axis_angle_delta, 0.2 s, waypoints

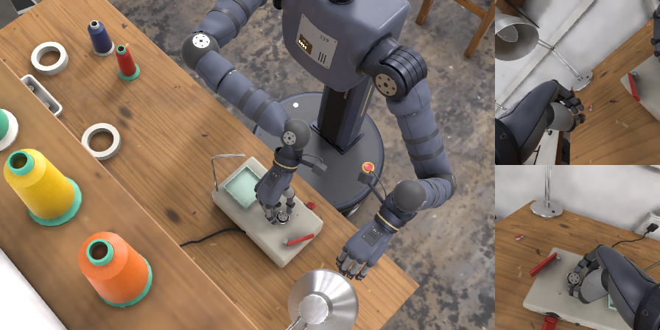R 490 247 93, 4 38 -92, 100 -9 0, 16, tips 15 25 124, 16 68 126, 7 45 64, -10 42 57, -22 41 52. L 480 442 129, 39 6 -92, -92 3 -38, 4, tips 15 -37 124, 21 -56 126, 4 -57 125, -12 -57 122, -28 -59 110. Camera 869 539 1475, -27 -30 -92, -72 70 -1

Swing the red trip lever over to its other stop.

right position: 0.0 0.0 0.1; gripper: 1.6; thumb: 0.0 0.0 0.0; index: 0.0 0.0 0.0; middle: 0.0 -0.1 0.6; ring: 0.0 -0.2 0.3; little: 0.0 -0.1 0.4
left position: 0.0 0.0 0.0; gripper: 0.4; thumb: 0.0 0.0 0.0; index: 0.0 0.0 0.0; middle: 0.0 0.0 0.0; ring: 0.0 0.0 0.0; little: 0.0 -0.1 0.0
